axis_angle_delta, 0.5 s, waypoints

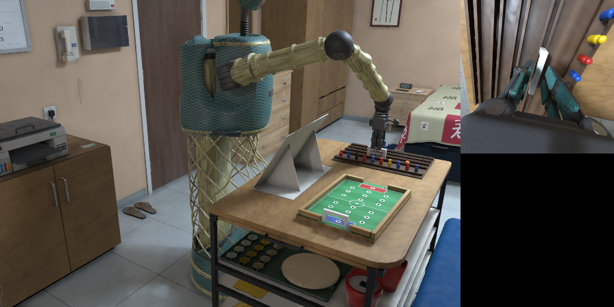R 739 69 83, -1 0 -100, -22 -98 0, 27. Base. Camera 827 -1996 749, -37 86 -34, 92 39 -1

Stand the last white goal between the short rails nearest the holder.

position: 0.0 0.0 -2.0; rotation: 0.11 -0.92 -0.38 0.1
base: 0.0 0.0 0.0
